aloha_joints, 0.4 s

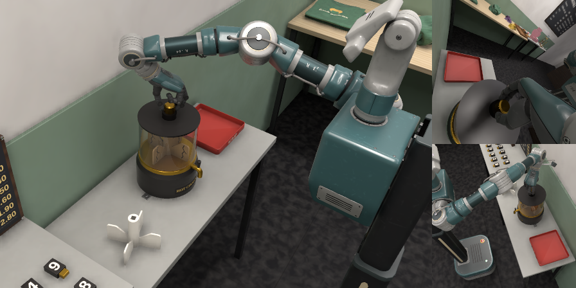R joints 107 -9 -131 39 -55 115 -17, 594 -11 294, -1 -1 -100, -61 -79 1, 27, tips 15 26 125, 24 68 126, 7 70 127, -10 40 66, -22 39 60. Torso joints 711. Base. Camera -39 868 1054, 36 -68 -64, -84 -53 10
[1.868, -0.160, -2.290, 0.676, -0.955, 2.012, -0.295, 0.28, 0.015, 0.026, 0.125, 0.024, 0.068, 0.126, 0.007, 0.070, 0.127, -0.010, 0.040, 0.066, -0.022, 0.039, 0.060, 0.711, 0.000, 0.000, 0.000]

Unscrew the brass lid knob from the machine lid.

[1.869, -0.143, -2.251, 0.716, -1.011, 2.000, -0.327, 0.10, 0.016, 0.041, 0.121, 0.023, 0.060, 0.124, 0.006, 0.060, 0.123, -0.010, 0.040, 0.063, -0.021, 0.039, 0.057, 0.712, 0.000, 0.000, 0.000]
